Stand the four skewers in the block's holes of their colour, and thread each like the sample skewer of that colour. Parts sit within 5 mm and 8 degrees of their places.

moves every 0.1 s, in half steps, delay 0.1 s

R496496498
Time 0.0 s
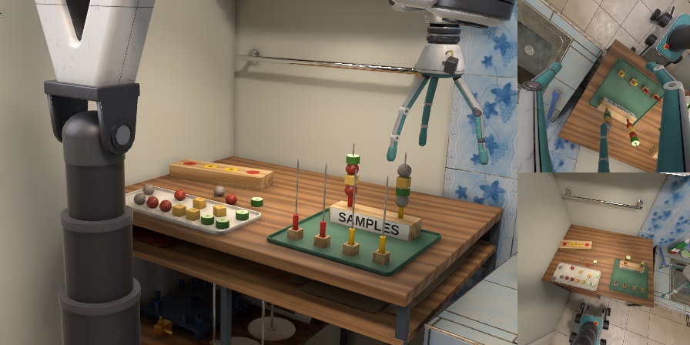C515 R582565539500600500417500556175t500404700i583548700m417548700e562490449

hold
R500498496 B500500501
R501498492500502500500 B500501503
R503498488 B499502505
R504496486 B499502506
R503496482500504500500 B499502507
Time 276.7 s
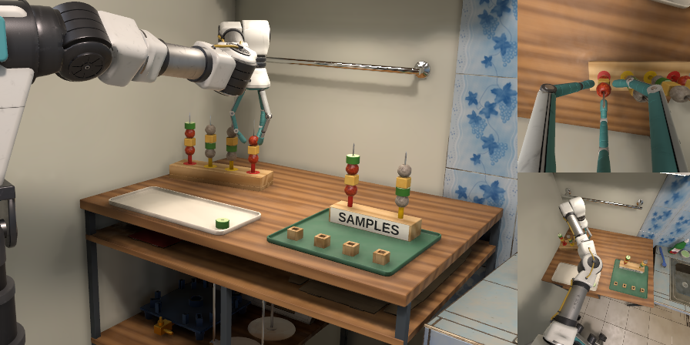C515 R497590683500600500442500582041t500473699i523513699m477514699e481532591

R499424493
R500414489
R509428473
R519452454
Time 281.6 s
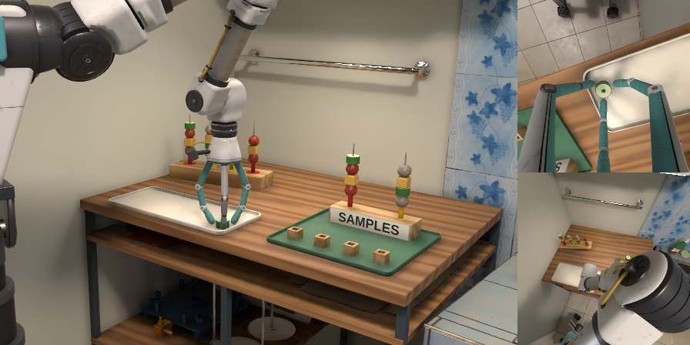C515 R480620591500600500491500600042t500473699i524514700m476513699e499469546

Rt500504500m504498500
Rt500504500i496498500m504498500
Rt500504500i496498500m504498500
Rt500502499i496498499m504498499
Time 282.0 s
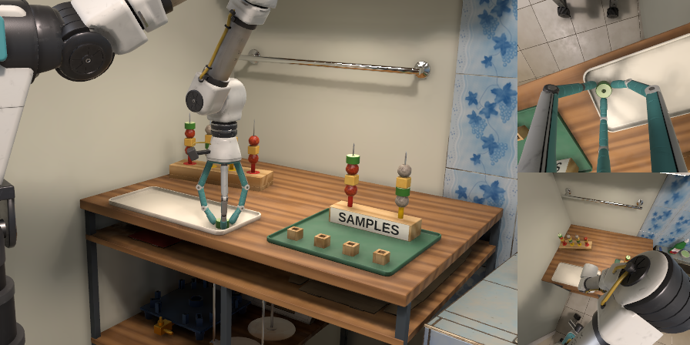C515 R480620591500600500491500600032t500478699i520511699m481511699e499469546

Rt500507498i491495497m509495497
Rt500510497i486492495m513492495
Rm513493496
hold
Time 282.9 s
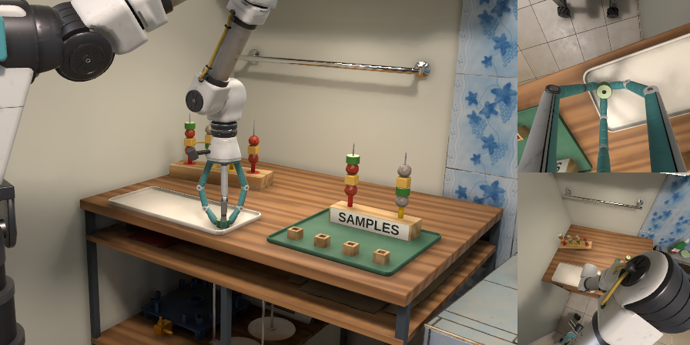C515 R480620591500600500491500600025t500481699i517510699m484509699e499469546

R505424530e483464478
R509406551501496498500e486466472
R510398574500492500500e495482476
R512402585500488500500
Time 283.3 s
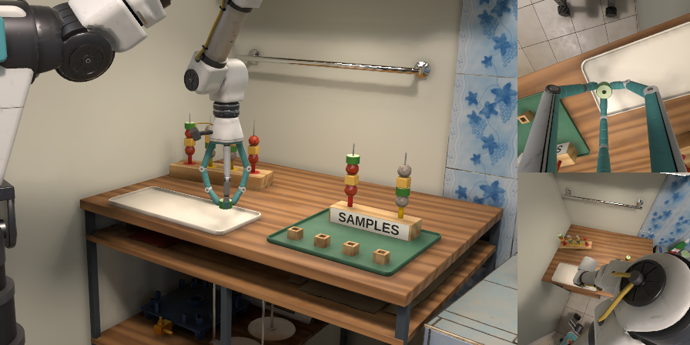C515 R482606599501600500489500599025t500481699i517510699m484509699e496462540

R514410597499484502500
R516418602500480500500
R515424608500478500500
R517428611500476500500
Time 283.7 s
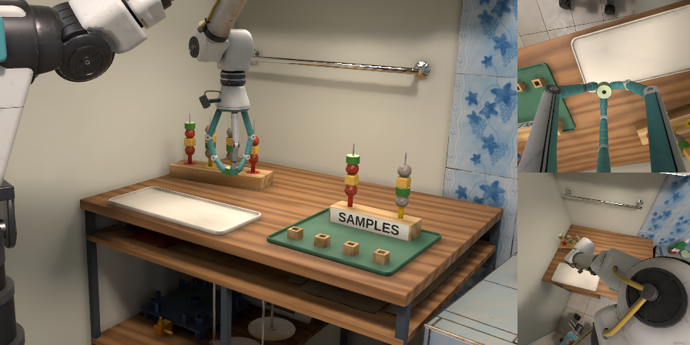C515 R484593614500600500480500598025t500481699i517510699m484509699e497464540

R518432614500476500500
R519436614500474500500
R521440617500474500500
R520444619501474498500
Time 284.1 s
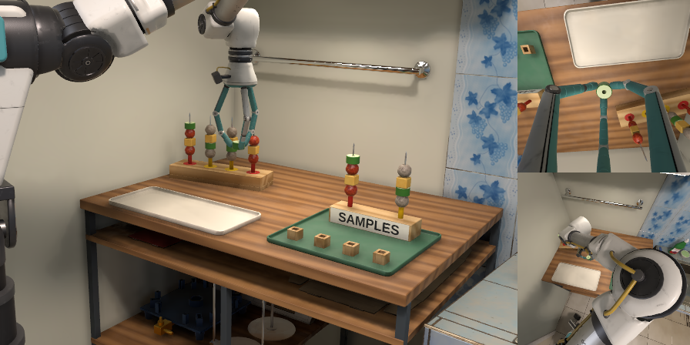C515 R489580637500600500464500593025t500481699i517510699m484509699e500473551

R519450621501474498500
R519454621503476499500
R518462614503480499500
R517468605503482499500
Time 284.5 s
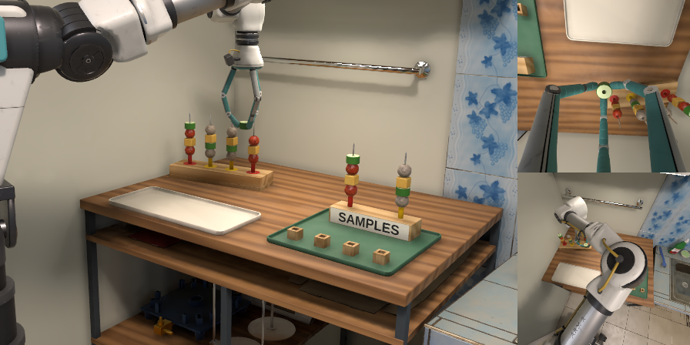C515 R492573656500600500452500588025t500481699i517510699m484509699e499483562

R513476588501484498500e474648593
R511486563e471666579
R517496537e465666568
R516500524e451646560
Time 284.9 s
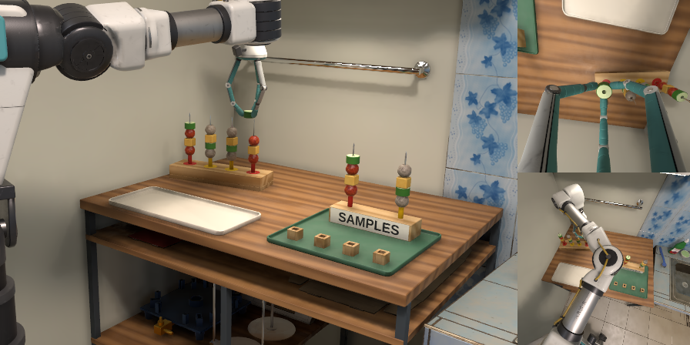C515 R495570672499600499445500583025t500481699i517510699m484509699e494511579

R508496523503498499500e440614561
R496494524501496498500e433574561
R496494526
R499492528502496496500
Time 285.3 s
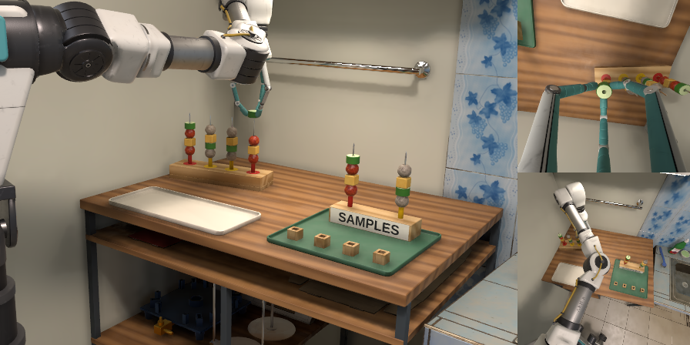C515 R496570676499600500444499583025t500481699i517510699m484509699e488525586

R503494529
R502496527
R501496518
R500496506
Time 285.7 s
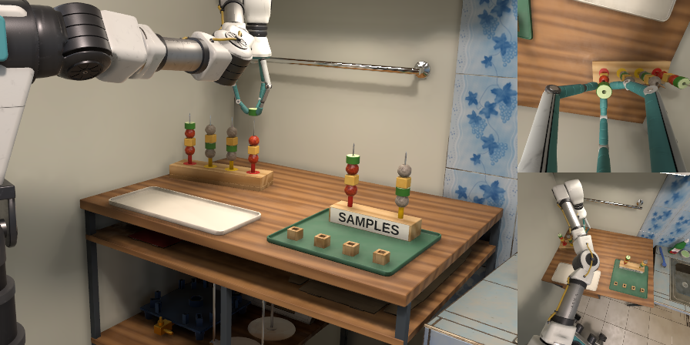C515 R497570682499600500442500582025t500481699i517510699m484509699e477526596

hold
hold
R498498495
hold
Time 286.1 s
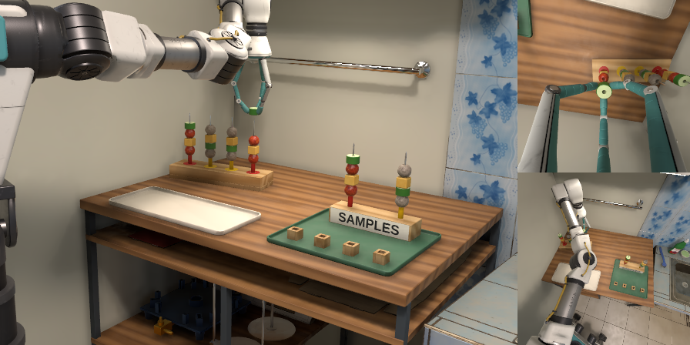C515 R497570683500600500442500582025t500481699i517510699m484509699e476526597

hold
hold
R498504490
R498510490
R499516491
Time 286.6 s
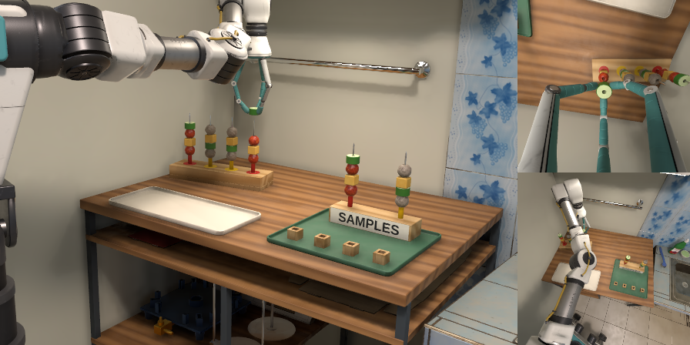C515 R497570683500600500442500582025t500481699i517510699m484509699e476526596

R499518491
R499522491
R499526491
R499540493
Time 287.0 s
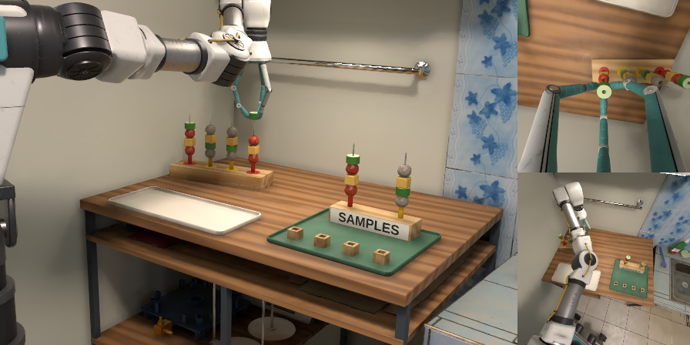C515 R497573683500600500442500582025t500481699i517510699m484509699e477527595

R498554495
R499554493i488492496
R499542493t500507498i491494497m510495497
R499522491t500502499i497498499m503498499
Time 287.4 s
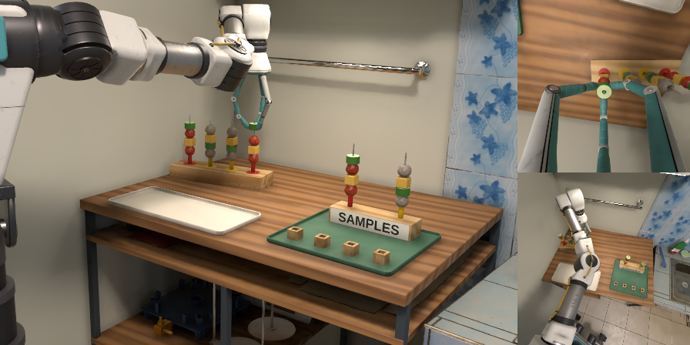C515 R497583683500600500442500582025t500481699i517510699m484509699e479531593

R497508492t500499500i500501500m499500500
Rt500499500i501501500m499501500
Rt500498500i501501500m498501500
Rt500498500i502501500m498501500
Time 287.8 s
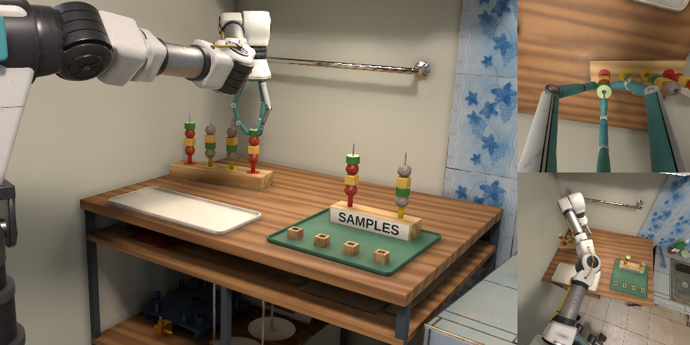C515 R497585683500600500442500582029t500479699i518511699m482510699e480531593

Rt500495500i504502500m496502500
Ri504502500m496503500
hold
Rt500498500i502501500m498501500
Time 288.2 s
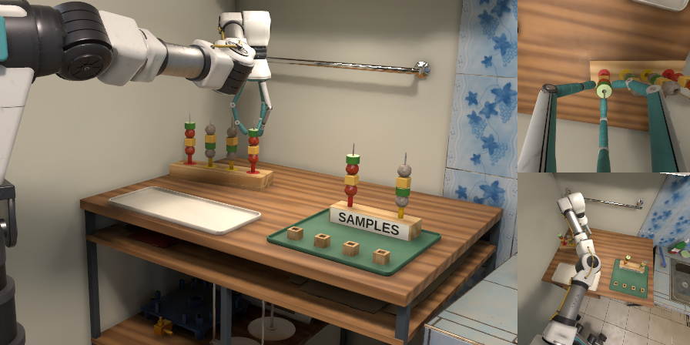C515 R497585683500600500442500582039t500474699i522513699m478513699e480531593

Rt500499501
hold
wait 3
R498498488
hold
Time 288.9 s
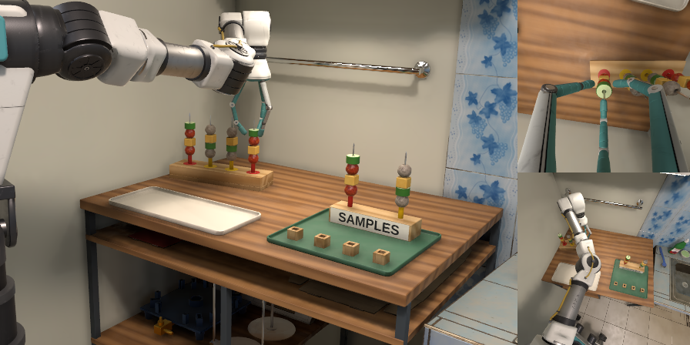C515 R497585683500600500442500582041t500473700i524514699m477513699e480531593

R498496488
hold
hold
hold
R499478491t500496500i503502501m496502501
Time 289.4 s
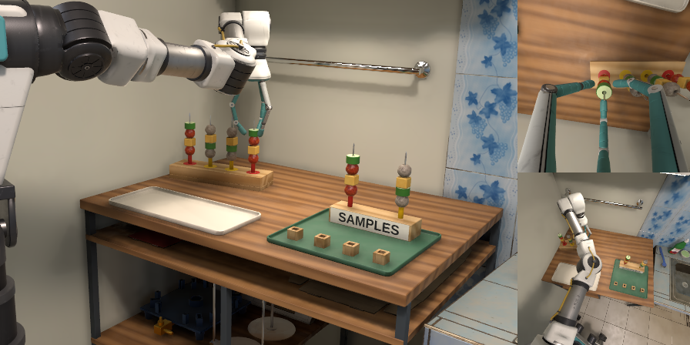C515 R497585682500600500442500582041t500473700i524514699m477513699e481531592

R499458491t500491500i508504501m492505501
R494428482i507504500
R488414471
R480414448e548458464
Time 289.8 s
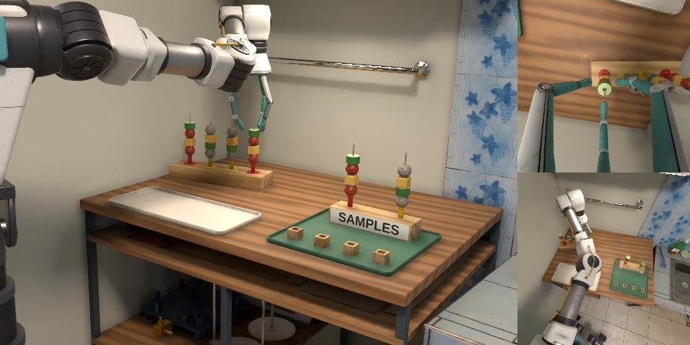C515 R497577681500600500442500582058t500464700i530517700m469518700e481529592

R473426430e584414429
R466446414
R461464408
R461480421
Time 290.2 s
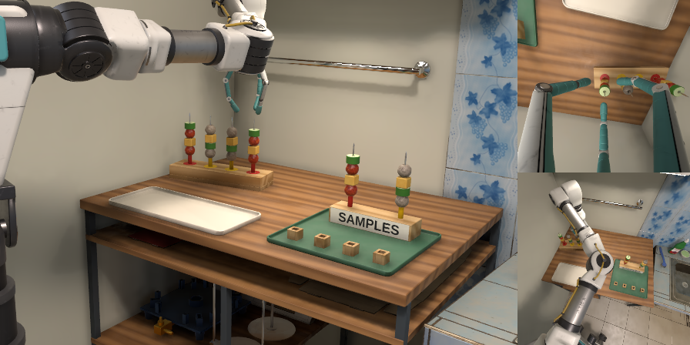C515 R493566671502600501442500582059t500464700i531518699m469518700e496508577

R470490442e521416450
R482496464
R493498480
hold
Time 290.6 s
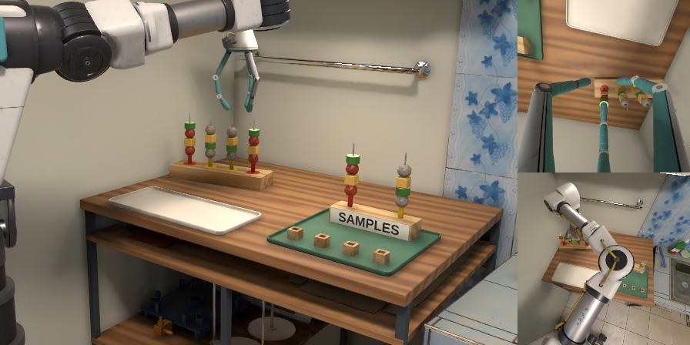C515 R488564662501600501442500582059t500464700i531518699m469518700e499496570

hold
hold
hold
hold
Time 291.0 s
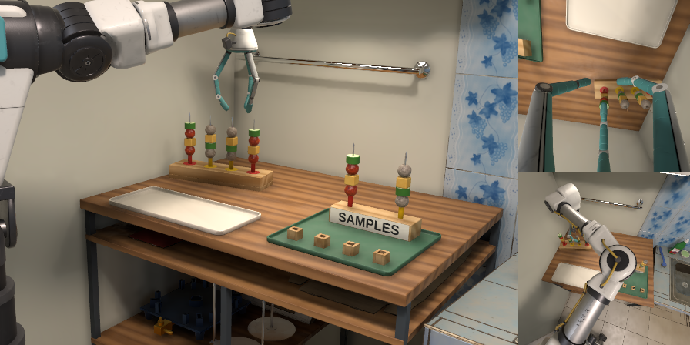C515 R488564662500600500443500582059t500464700i531518699m469518700e499495569

hold
R499496497
hold
hold
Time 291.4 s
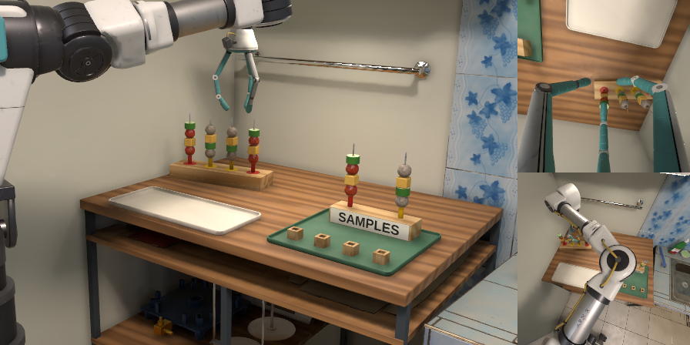C515 R488564662500600500443500582059t500464700i531518699m469518700e499495569

hold
hold
hold
hold
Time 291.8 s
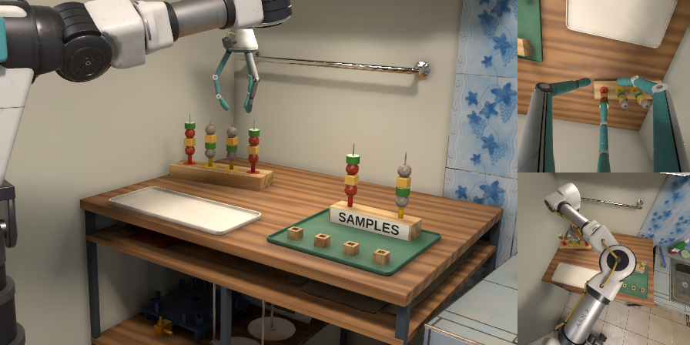C515 R488564662500600500442500582059t500464700i531518699m469518700e499495569

done
